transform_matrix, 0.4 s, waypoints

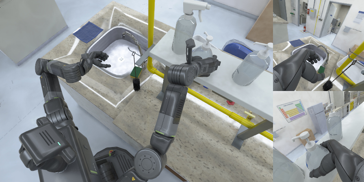R 693 105 489, 46 68 -57, 83 -56 0, 91, tips 14 -6 124, 20 100 126, 3 100 125, -13 97 122, -27 95 107. L 346 401 356, 77 -12 -62, -17 -98 -2, 46, tips 15 -16 125, 21 -78 126, 3 -77 125, -12 -78 122, -28 -80 109. Camera 256 -204 1063, 18 45 -87, 89 -46 -5
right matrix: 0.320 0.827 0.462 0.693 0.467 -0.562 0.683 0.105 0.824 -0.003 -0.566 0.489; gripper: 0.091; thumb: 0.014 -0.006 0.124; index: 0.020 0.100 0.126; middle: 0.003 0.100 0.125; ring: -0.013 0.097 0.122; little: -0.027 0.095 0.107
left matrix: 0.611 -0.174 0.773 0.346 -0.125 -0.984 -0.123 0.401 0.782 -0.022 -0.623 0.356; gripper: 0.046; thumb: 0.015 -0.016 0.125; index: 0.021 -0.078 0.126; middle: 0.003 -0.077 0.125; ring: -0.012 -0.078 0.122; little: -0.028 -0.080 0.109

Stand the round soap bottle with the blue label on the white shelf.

right matrix: 0.323 0.817 0.478 0.698 0.459 -0.576 0.676 0.102 0.828 0.001 -0.561 0.469; gripper: 0.076; thumb: 0.015 0.025 0.125; index: 0.020 0.092 0.128; middle: 0.004 0.086 0.125; ring: -0.011 0.092 0.122; little: -0.027 0.097 0.105
left matrix: 0.608 -0.175 0.775 0.346 -0.127 -0.984 -0.122 0.398 0.784 -0.024 -0.621 0.357; gripper: 0.047; index: 0.021 -0.078 0.125; ring: -0.012 -0.079 0.121
